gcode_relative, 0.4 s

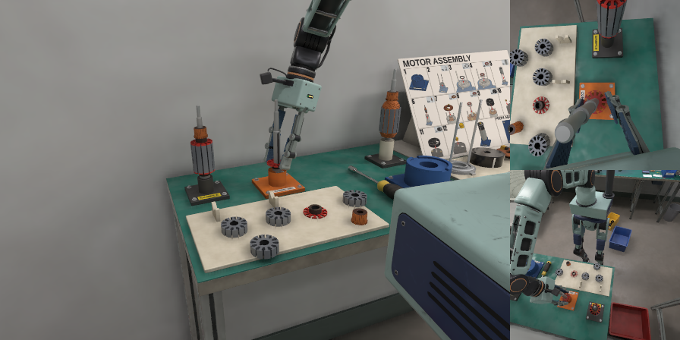R 647 84 70, -11 32 -94, 94 35 1, 47. Base. Camera -102 312 362, 90 -21 -38, -24 -97 -4

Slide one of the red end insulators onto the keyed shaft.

G91 G1 X-0.3 Y0.0 Z-0.4 A0.0 B0.0 C0.0 S61.6
